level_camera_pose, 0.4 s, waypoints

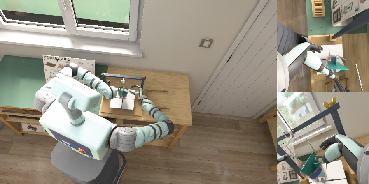R 37 1258 825, -89 26 39, 37 -10 92, 30, tips 13 18 104, 20 60 105, 5 61 105. L -79 1254 784, 52 55 65, 60 -78 18, 81, tips 13 10 103, 20 -90 104, 6 -90 105. Base. Camera 1486, 6 84 54, 100 -7 0
R509815456411526539537490592030t500500500i500500500m500500500 L480814446552555565560422518081t500500500i500500500m500500500 B500500500

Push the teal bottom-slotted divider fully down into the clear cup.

R509815456411526539537490592029 L479817449567547557569431476081
